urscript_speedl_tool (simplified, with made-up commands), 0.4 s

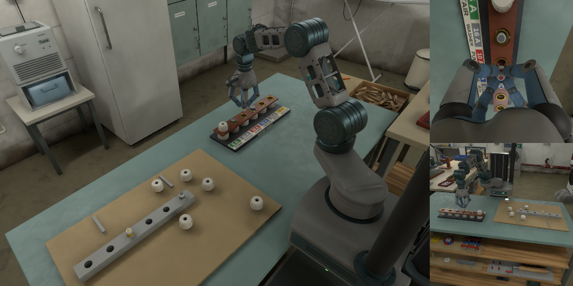R 96 653 1053, 0 100 0, -2 0 100, 15, tips 0 -18 155, 17 0 155, 0 16 155, -17 0 155. Base. Camera 771, -3 64 77, 100 4 0

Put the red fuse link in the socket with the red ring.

speedl(in_tool([-0.001, -0.002, 0.036, 0.00, 0.00, 0.00]), a=5)
rq_move(254)
set_thumb([0.000, 0.000, 0.000])
set_index([0.000, 0.000, 0.000])
set_middle([0.000, 0.000, 0.000])
set_ring([0.000, 0.000, 0.000])
set_base([0.000, 0.000, 0.000])
